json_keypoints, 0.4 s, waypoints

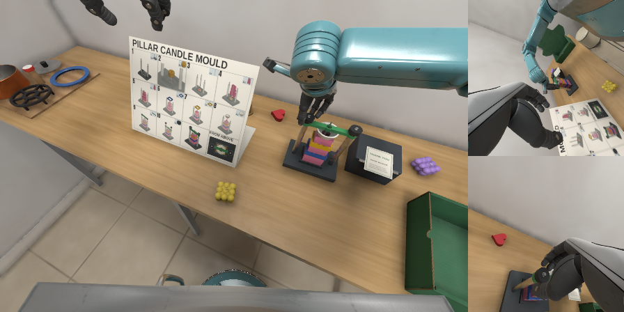R 524 -183 178, 0 0 -100, 65 -76 0, 38, tips 15 20 124, 21 73 125, 4 74 125. L 451 152 419, 46 -3 -89, 7 100 0, 54, tips 15 -12 124, 21 -81 125, 4 -82 125. Base. Head 2 54. Camera 145 2 521, 58 2 -81, 3 -100 0
{"right": {"points": [524.5, -183.5, 297.5, 505.6, -160.9, 177.6, 543.3, -205.2, 177.5], "thumb": [14.9, 20.3, 124.3], "index": [21.2, 73.1, 125.5], "middle": [3.9, 73.8, 125.1]}, "left": {"points": [396.0, 155.7, 525.8, 453.7, 188.7, 419.3, 448.4, 115.3, 419.1], "thumb": [15.3, -12.4, 124.3], "index": [20.9, -80.6, 125.1], "middle": [3.7, -81.5, 125.0]}, "base": [0.0, 0.0, 0.000], "head": [0.028, 0.951]}

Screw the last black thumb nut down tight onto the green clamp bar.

{"right": {"points": [523.8, -185.2, 297.4, 497.1, -172.5, 177.5, 549.8, -197.2, 177.3], "thumb": [15.1, 20.2, 124.3], "index": [21.2, 72.9, 125.5], "middle": [3.9, 74.6, 125.3]}, "left": {"thumb": [15.3, -12.5, 124.3], "index": [20.9, -80.4, 125.2], "middle": [3.8, -81.3, 124.9]}, "base": [0.0, 0.1, 0.000]}
